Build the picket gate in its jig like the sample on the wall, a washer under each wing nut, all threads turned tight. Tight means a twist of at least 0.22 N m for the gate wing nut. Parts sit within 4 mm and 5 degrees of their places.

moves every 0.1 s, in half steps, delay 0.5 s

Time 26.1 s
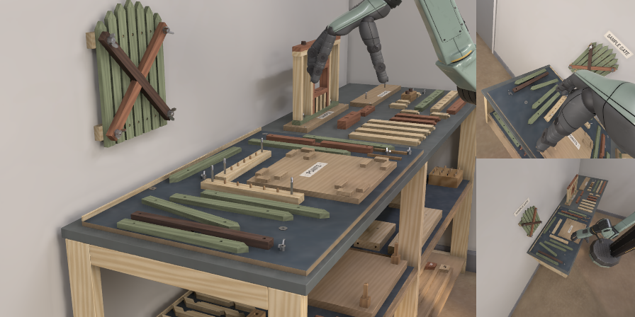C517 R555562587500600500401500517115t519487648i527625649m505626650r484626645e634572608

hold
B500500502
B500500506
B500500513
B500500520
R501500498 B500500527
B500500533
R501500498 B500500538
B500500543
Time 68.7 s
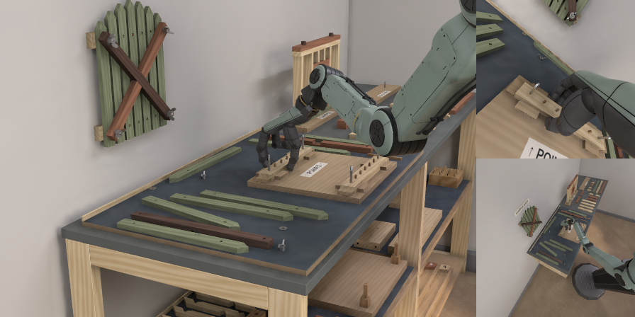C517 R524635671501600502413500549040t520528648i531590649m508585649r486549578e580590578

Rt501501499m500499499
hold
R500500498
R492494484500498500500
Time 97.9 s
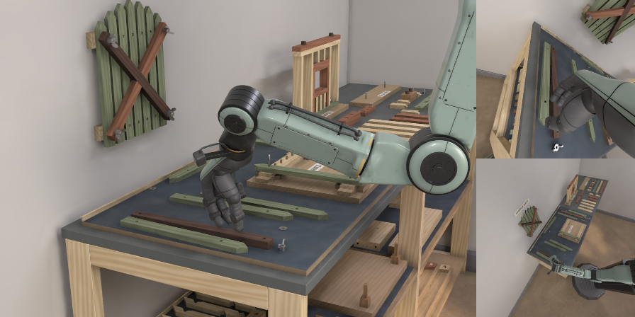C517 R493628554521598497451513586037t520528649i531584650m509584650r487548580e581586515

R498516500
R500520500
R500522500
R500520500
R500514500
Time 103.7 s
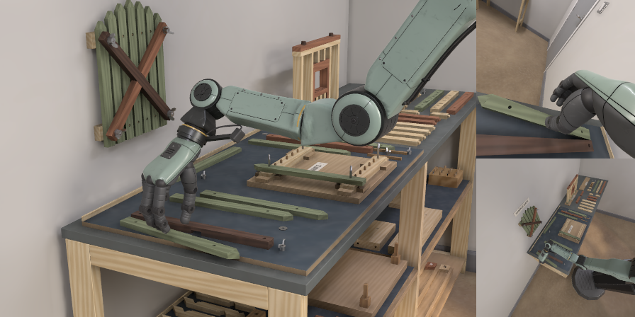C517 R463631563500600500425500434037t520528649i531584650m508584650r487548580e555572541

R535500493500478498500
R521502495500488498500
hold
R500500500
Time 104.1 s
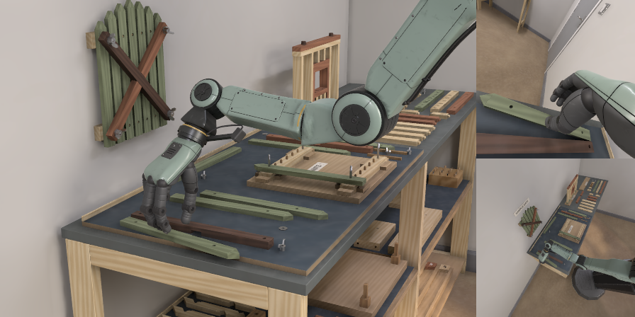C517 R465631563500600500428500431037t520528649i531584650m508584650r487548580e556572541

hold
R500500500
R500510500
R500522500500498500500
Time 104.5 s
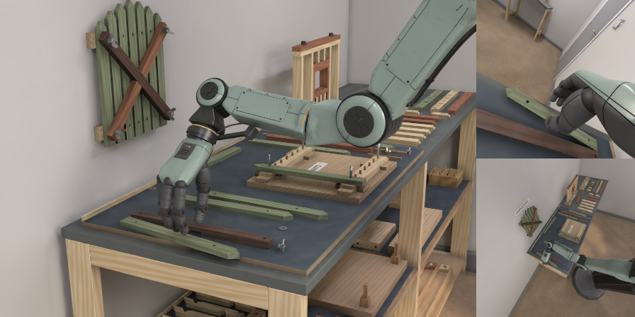C517 R472631561500600500440500420037t520528649i531584650m508584650r487548580e557573541

R500528500
R498530500
R500526500
R500520500
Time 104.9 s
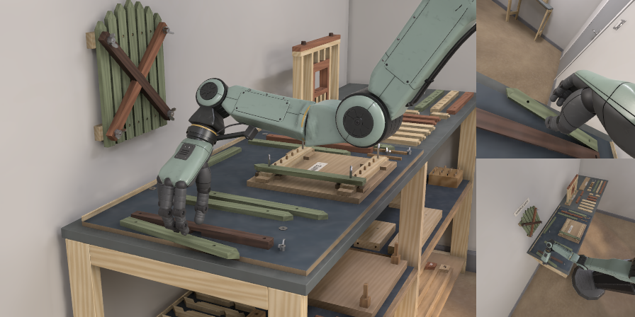C517 R472631561500600500440500420037t520528649i531584650m508584650r487548580e557573541

R502510500
R500502500
hold
Rt500500499
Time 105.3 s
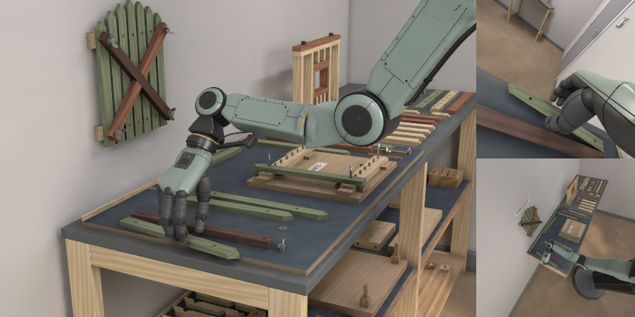C517 R472637562500600500441500419037t520528649i531584650m508584650r487548580e557573542

Rt500503499i500498500m500498500
Rt500506500i500495500m500495500
Rt500504500i500495500
Rt500505500i500495500m500495500
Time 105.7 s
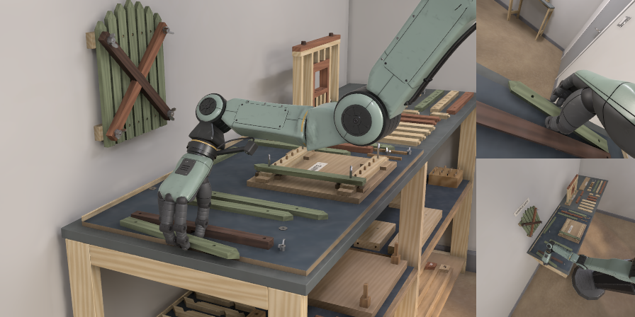C517 R472639561500600500441500419037t520528649i531584650m508584650r487548580e556572542

Rt500506500i500495500m500495500
R500502498i500495500m500495500
Rt500506500i500495500m500494500
Rt500506498i500498499m500498499
Rt501514496i499496498m499496497r500500497
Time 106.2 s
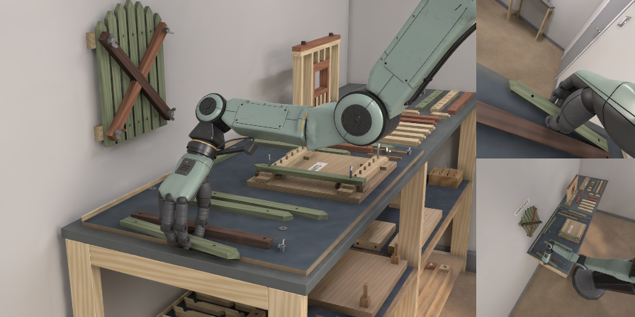C517 R472639562500600500441500419030t520530649i531580650m508580650r487548580e556572542

Rt501521494i498493497m499493496r500500496
Rt502523494i498491498m499491497
Rt502521494i499491498m500491497r500500497
Rr500500497
Ri499491497r500500497
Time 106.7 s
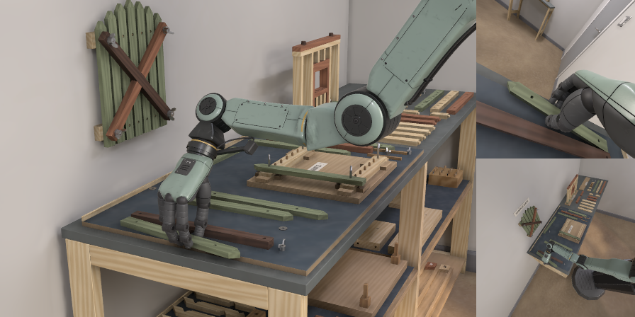C517 R472639562500600500441500419026t520531649i531576650m509576650r487549580e556572542

Rr500501497
R500498500r500501497
R500482500
R500462500r500501497
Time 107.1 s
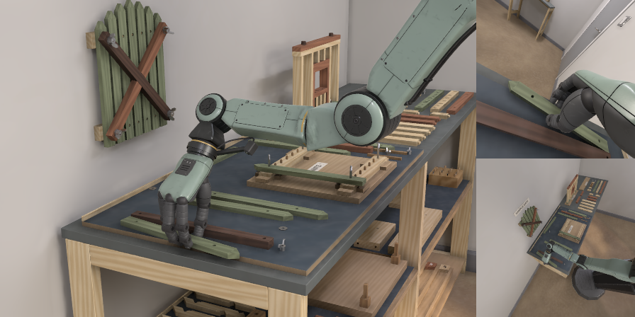C517 R472639562500600500441500419024t520533649i531576650m508576650r487549575e557572542

R500438500
R500420502500504500500
R507414513501522498500r500501498
R517420527503542497500
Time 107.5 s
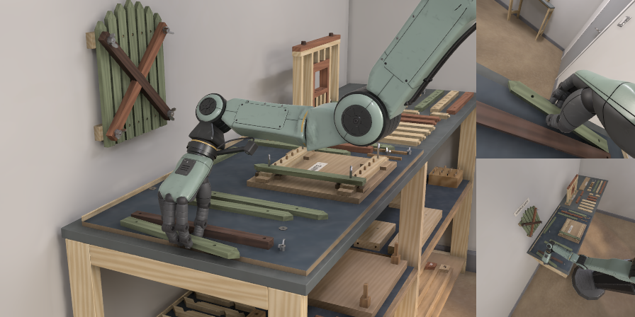C517 R472639561500600500441500419023t520533649i531576650m509576650r487550571e557573542

R530442544503552497500
R539466558501556496500
R544486567501558496500
R542494568503558495500
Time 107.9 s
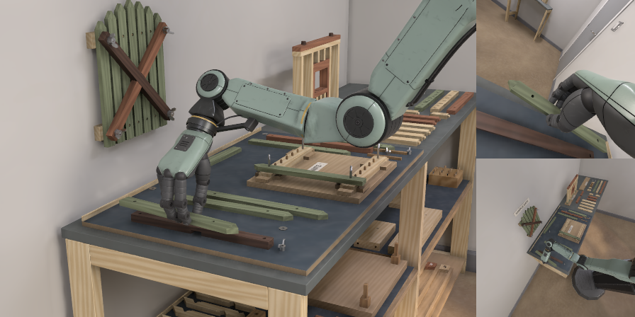C517 R472624562500600500438500422023t520533649i531576650m509576650r487550569e557573541

R541500564503556495500
R540500560503556495500
R538500561502556493500
R538500561502556493500
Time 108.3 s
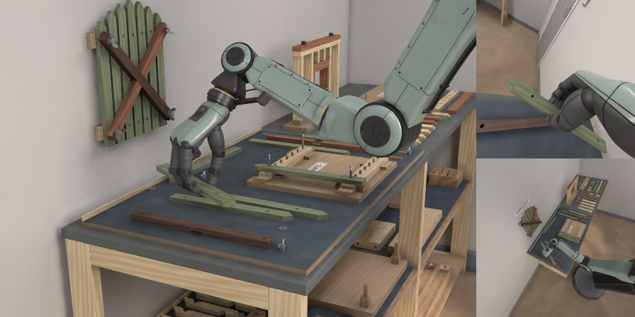C517 R479613573503600501412503452023t520533649i531576650m509576650r487551567e565577540

R538500561500556494500
R537502559500556494500
R537502557500556494500
R537500557500556494500
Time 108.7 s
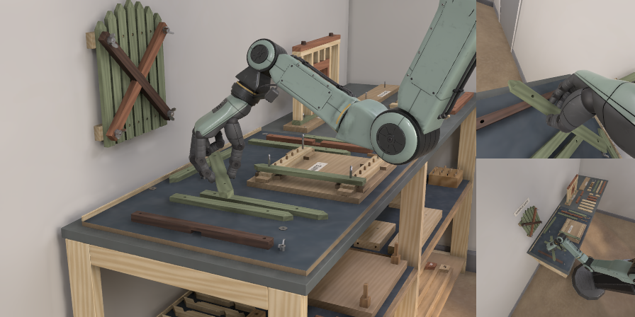C517 R487613585506600500401506488023t520533649i531576650m509576650r487551567e573581538

R535500559501556496500
R535500559499556496500
R538500561499556494500
R538500561499556494500
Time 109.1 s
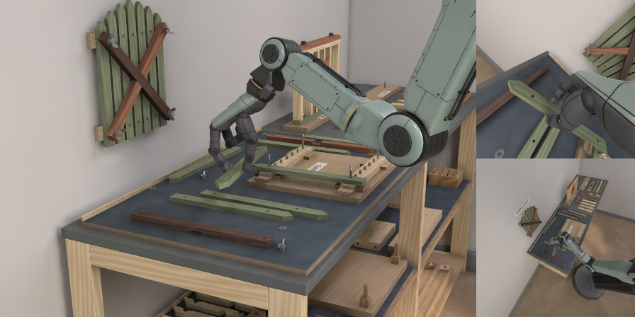C517 R497613600511599495407512535023t520533649i531576650m509576650r487551567e576582538

R538500561497556495500
R540500560497556497500
R540500560497556497500
R540500562497556497500
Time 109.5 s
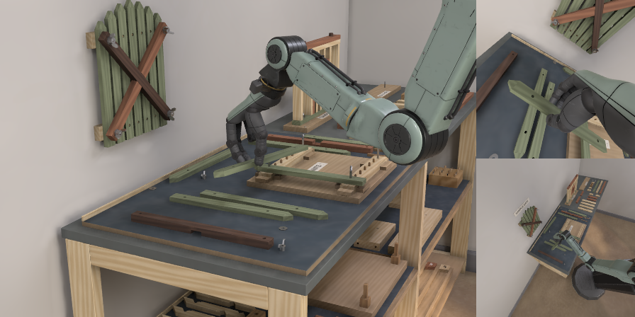C517 R505613612510599489431515571023t520533649i531576650m509576650r487551567e577581539

R543500564497556497500
R543500566495556497500
R546498569496556499500
R548500570496554499500
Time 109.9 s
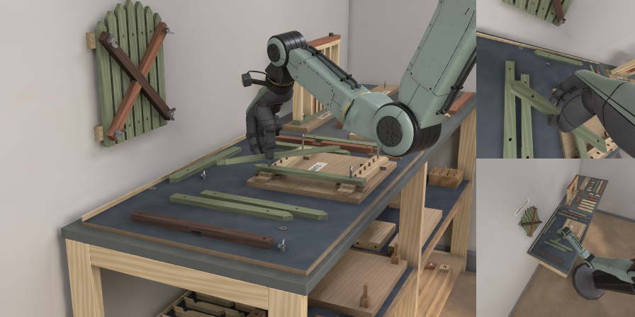C517 R514613625507598482467519593023t520533649i531576650m509576650r487551567e575579545

R551508574496554499500
R549518572498550500500
R533538551500530500500
R519554526
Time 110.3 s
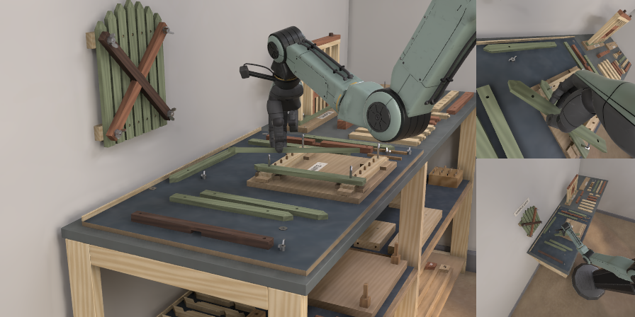C517 R523613639499597477509523597023t520533649i531576650m509576650r487551567e573575553

R506552509
R500540500
R498522499t502519495m499490496
hold
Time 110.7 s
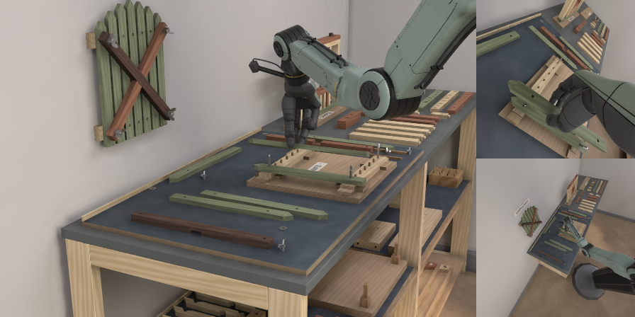C517 R533616655489596476545526585023t520533649i531576650m509576650r487551567e571567565

hold
hold
R500502500
R500506502
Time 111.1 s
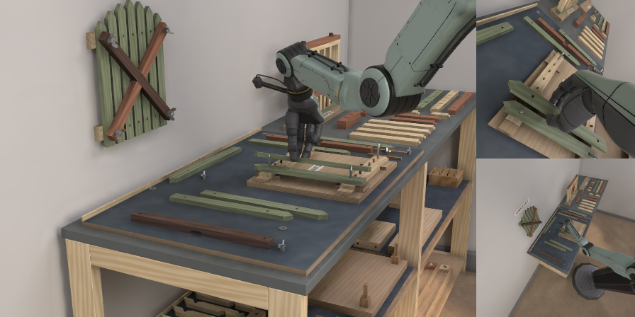C517 R535626657489597476546526585023t520533649i531576650m509576650r487551567e572566567

R503506503
R500506502
R500506500
R500506498
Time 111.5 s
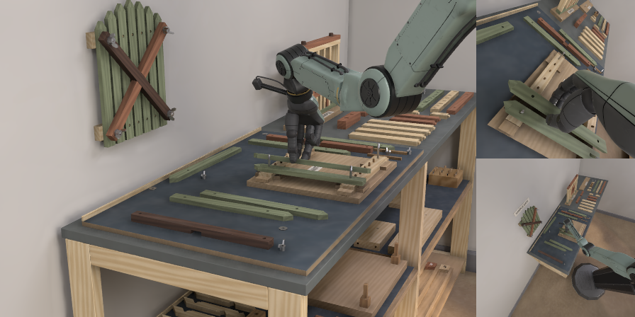C517 R535627657489597477546526585023t520533649i531576650m508576650r487551567e572566567

R500506500
R500506500
hold
hold
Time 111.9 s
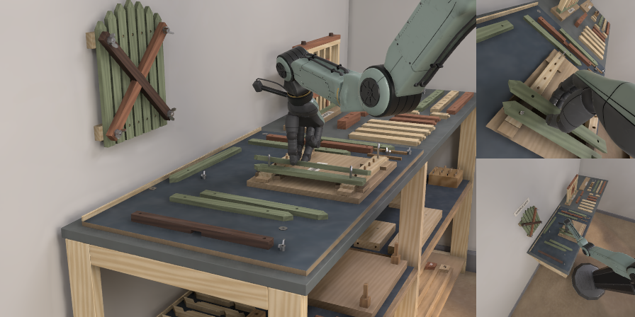C517 R535628658489597477546526585023t520533649i531576650m508576650r487551567e572566567

hold
Rt501510498i499495499m500495498
Rt501500500i500499500m500499500
Rt500499500i500501500m500501500
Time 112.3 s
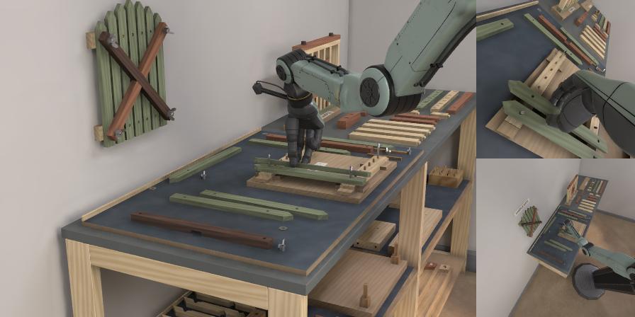C517 R535630658489597476546526585023t520533649i531576650m508576650r487551567e572566567

hold
Rt500500499i500501500m500501500
Rt500499500i500501500m500501500
Rt500496500i500506500m500505500r500500501
Rt500496500m500507500r500498506
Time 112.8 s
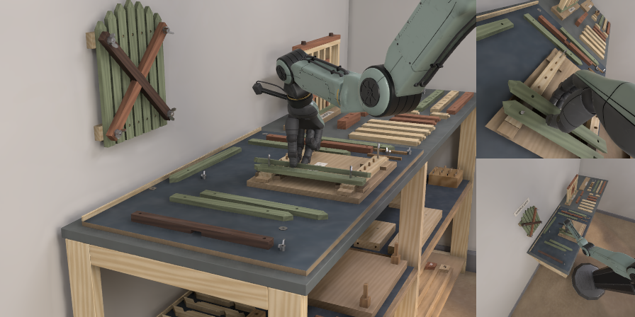C517 R535630658489597477546526585025t520532649i531576650m509576650r487551567e572566567

Rt500498500r500499506
Rm500502500r500499506
Rr500499506
Rr500499506
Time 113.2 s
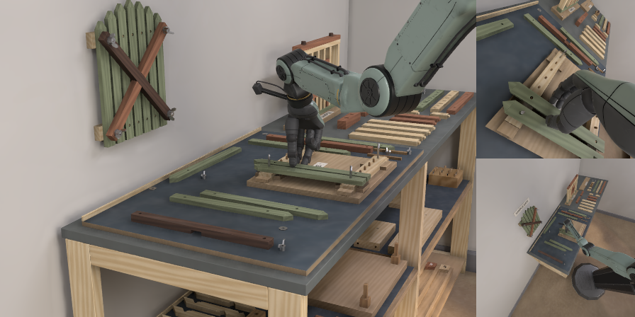C517 R535630658489597477546526585027t520531649i531578650m508578650r487551567e572566567

hold
hold
R500482500
R500462500
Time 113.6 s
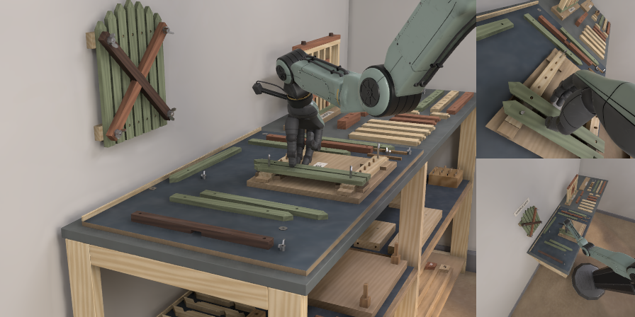C517 R535630658489597477546526585037t520528649i531583650m508584650r487550573e572566567

R500440500
R501428498
R500424500
R500430500
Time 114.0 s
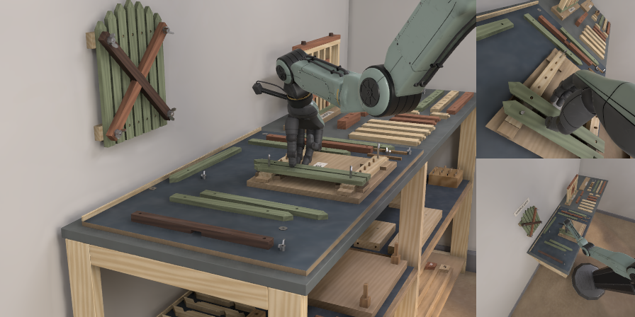C517 R535630658489597477546526585036t520528649i531583650m508584650r487549579e572566567

R500444500
R500462500
R500480500
hold
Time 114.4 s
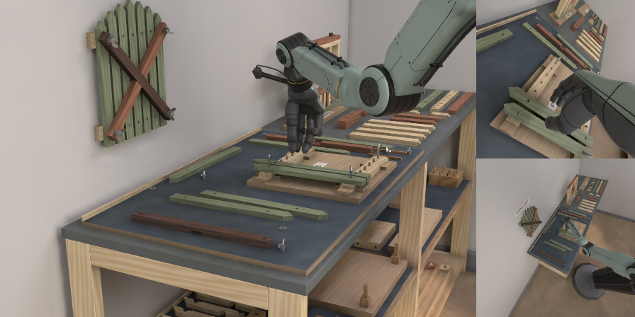C517 R535618658489597477546525585036t520528649i531583650m508584650r487549579e572566568

hold
hold
B500500502
B499500506
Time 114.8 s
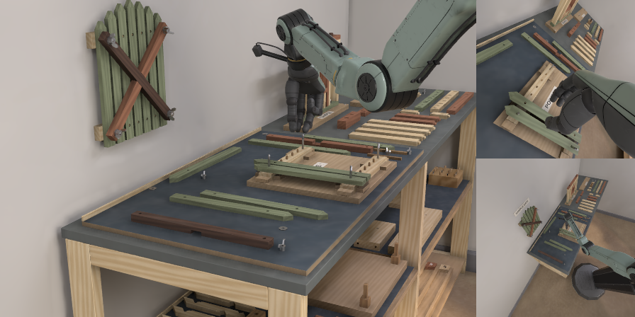C517 R535605658489597477546525585036t520528649i531583650m508584650r487549579e571564570

B497500513
B496500520
B495500526
R498500499 B493500532
B492500538
